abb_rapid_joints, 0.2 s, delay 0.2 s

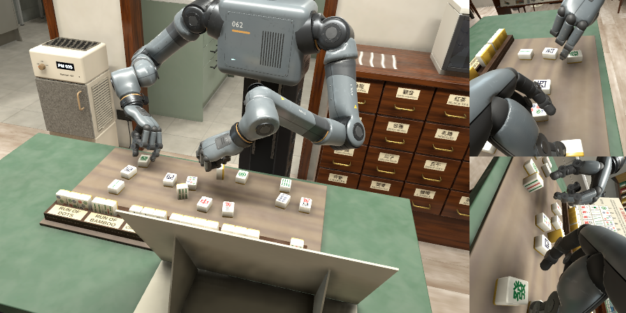R joints -7 51 -9 133 64 -55 -53, 486 -199 58, 47 3 -88, 20 97 14, 26, tips 16 17 123, 26 75 125, 6 43 75, -13 40 66. L joints 23 24 -25 116 62 -89 8, 463 11 78, -39 -19 -90, -58 81 7, 21, tips 17 -20 123, 26 -73 125, 6 -44 74, -13 -41 66. Torso joints 613. Base. Camera 1302 377 675, -79 -29 -53, -37 93 5
T_ROB_R: MoveAbsJ [-6.8,50.5,-8.9,132.8,64.3,-55.1,-52.6], vmax, fine, tool0;
T_ROB_R: g_MoveTo 25.7;
T_ROB_R: Set_thumb [16.2,17.0,123.1];
T_ROB_R: Set_index [26.1,75.1,124.7];
T_ROB_R: Set_middle [5.6,43.4,75.0];
T_ROB_R: Set_ring [-13.1,40.2,66.3];
T_ROB_L: MoveAbsJ [23.0,24.1,-25.4,116.0,62.2,-88.6,7.7], vmax, fine, tool0;
T_ROB_L: g_MoveTo 21.5;
T_ROB_L: Set_thumb [17.1,-20.3,123.2];
T_ROB_L: Set_index [25.9,-72.6,124.7];
T_ROB_L: Set_middle [5.6,-44.0,74.4];
T_ROB_L: Set_ring [-13.1,-40.6,66.4];
Set_torso [612.7];
Set_base [0.0,0.0,0.0];

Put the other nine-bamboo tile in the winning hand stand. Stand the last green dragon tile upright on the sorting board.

T_ROB_R: MoveAbsJ [-18.5,51.5,-1.4,134.6,80.0,-46.1,-82.6], vmax, fine, tool0;
T_ROB_R: g_MoveTo 26.2;
T_ROB_R: Set_thumb [16.3,17.1,123.1];
T_ROB_R: Set_index [26.0,74.6,124.7];
T_ROB_R: Set_middle [5.6,43.5,75.1];
T_ROB_R: Set_ring [-13.2,40.2,66.4];
T_ROB_L: MoveAbsJ [19.7,26.3,-27.1,121.8,59.3,-87.9,5.8], vmax, fine, tool0;
T_ROB_L: Set_thumb [17.2,-20.4,123.2];
T_ROB_L: Set_index [25.5,-72.2,124.7];
T_ROB_L: Set_middle [5.6,-44.1,74.3];
T_ROB_L: Set_ring [-13.3,-40.6,66.5];
